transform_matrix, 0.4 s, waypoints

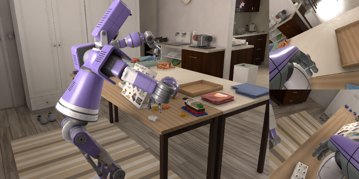R 370 -137 874, -1 -1 -100, -17 98 -1, 79, tips 15 0 124, 24 93 125, 6 94 125, -10 40 66. L 702 289 1114, 0 0 -100, -91 -41 0, 43, tips 15 -17 124, 24 -75 125, 6 -75 125, -10 -40 66. Base. Camera -526 -1382 1498, 49 82 -30, 85 -52 -3
right matrix: -0.985 -0.174 -0.006 0.370 -0.174 0.985 -0.008 -0.137 0.008 -0.006 -1.000 0.874; gripper: 0.079; thumb: 0.015 0.000 0.124; index: 0.024 0.093 0.125; middle: 0.006 0.094 0.125; ring: -0.010 0.040 0.066
left matrix: 0.414 -0.910 -0.002 0.702 -0.910 -0.414 -0.002 0.289 0.001 0.003 -1.000 1.114; gripper: 0.043; thumb: 0.015 -0.017 0.124; index: 0.024 -0.075 0.125; middle: 0.006 -0.075 0.125; ring: -0.010 -0.040 0.066
base: 0.000 0.000 0.000

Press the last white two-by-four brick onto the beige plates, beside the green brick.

right matrix: -0.964 -0.267 -0.003 0.357 -0.267 0.964 -0.001 -0.137 0.003 0.000 -1.000 0.848; index: 0.024 0.094 0.125
left thumb: 0.015 -0.018 0.124; index: 0.024 -0.076 0.125; middle: 0.006 -0.076 0.125
